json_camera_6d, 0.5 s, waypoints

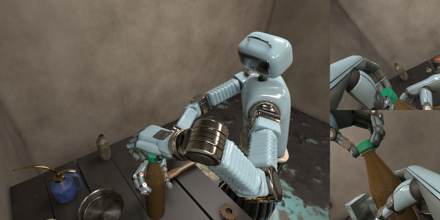R -19 241 655, 34 77 -54, -87 4 -49, 60, tips 16 52 129, 25 129 127, 7 129 128, -12 130 123, -27 128 106. L -33 128 592, -1 78 63, 75 42 -51, 27, tips 16 -67 126, 25 -110 128, 6 -111 128, -11 -105 122, -28 -107 106. Camera 730, 1 -83 -56
{"right": {"position": [-0.019, 0.241, 0.655], "rotation": [0.359, -0.636, -0.683, -0.869, 0.038, -0.493], "gripper": 0.060, "thumb": [0.016, 0.052, 0.129], "index": [0.025, 0.129, 0.127], "middle": [0.007, 0.129, 0.128], "ring": [-0.012, 0.130, 0.123], "little": [-0.027, 0.128, 0.106]}, "left": {"position": [-0.033, 0.128, 0.592], "rotation": [0.658, -0.469, 0.589, 0.753, 0.421, -0.506], "gripper": 0.027, "thumb": [0.016, -0.067, 0.126], "index": [0.025, -0.110, 0.128], "middle": [0.006, -0.111, 0.128], "ring": [-0.011, -0.105, 0.122], "little": [-0.028, -0.107, 0.106]}}

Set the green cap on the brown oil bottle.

{"right": {"position": [-0.021, 0.240, 0.655], "rotation": [0.360, -0.634, -0.685, -0.869, 0.039, -0.493], "gripper": 0.045, "thumb": [0.016, 0.061, 0.129], "index": [0.024, 0.120, 0.128], "middle": [0.006, 0.125, 0.127], "ring": [-0.012, 0.127, 0.123], "little": [-0.027, 0.128, 0.106]}, "left": {"position": [-0.034, 0.128, 0.593], "rotation": [0.894, -0.290, 0.341, 0.447, 0.561, -0.697], "gripper": 0.030, "thumb": [0.015, -0.060, 0.129], "index": [0.025, -0.108, 0.127], "middle": [0.006, -0.110, 0.128], "ring": [-0.011, -0.104, 0.122], "little": [-0.028, -0.107, 0.106]}}
